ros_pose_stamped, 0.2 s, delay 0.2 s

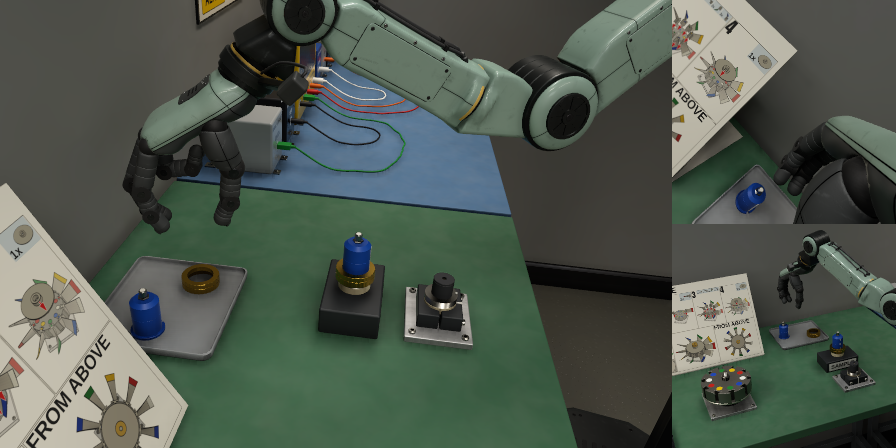R 705 424 178, -1 -1 -100, 90 43 -2, 48, tips 20 23 148, 30 90 150, 8 90 149, -13 48 80. Camera 385 929 517, 24 -83 -51, -95 -31 6
pose: {position: {x: 0.7045, y: 0.4241, z: 0.1780}, orientation: {x: -0.532, y: -0.846, z: 0.010, w: 0.002}}
gripper: {position: 0.0482}
thumb: {thumb_x: 0.0196, thumb_y: 0.0227, thumb_z: 0.1484}
index: {index_x: 0.0303, index_y: 0.0900, index_z: 0.1497}
middle: {middle_x: 0.0082, middle_y: 0.0900, middle_z: 0.1495}
ring: {ring_x: -0.0133, ring_y: 0.0484, ring_z: 0.0795}

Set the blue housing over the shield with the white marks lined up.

pose: {position: {x: 0.7566, y: 0.4412, z: 0.1793}, orientation: {x: -0.518, y: -0.855, z: 0.001, w: -0.001}}
gripper: {position: 0.0500}
thumb: {thumb_x: 0.0196, thumb_y: 0.0214, thumb_z: 0.1492}
index: {index_x: 0.0303, index_y: 0.0910, index_z: 0.1504}
middle: {middle_x: 0.0078, middle_y: 0.0906, middle_z: 0.1502}
ring: {ring_x: -0.0133, ring_y: 0.0483, ring_z: 0.0799}
